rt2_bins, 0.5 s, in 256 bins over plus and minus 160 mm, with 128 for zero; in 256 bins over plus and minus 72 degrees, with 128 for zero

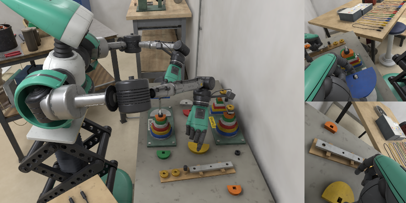R 566 -166 879, -6 1 -100, -23 -97 0, 43, tips 15 7 124, 15 86 125, 7 44 74, -10 40 66, -22 39 60. L 425 77 950, -46 -5 -89, 0 100 -6, 33, tips 15 -14 124, 15 -79 125, 7 -45 62, -10 -42 56, -22 -42 51. Base. Camera 423 -850 1531, -3 83 -56, 100 1 -5

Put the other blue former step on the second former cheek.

0 128 134 120 128 128 128 141 128 128 128 128 128 128 128 128 128 128 128 128 128 128 128 128 128 73 128 128 128 208 128 128 128 128 128 128 128 128 128 128 127 127 128 128 128 128 128 128
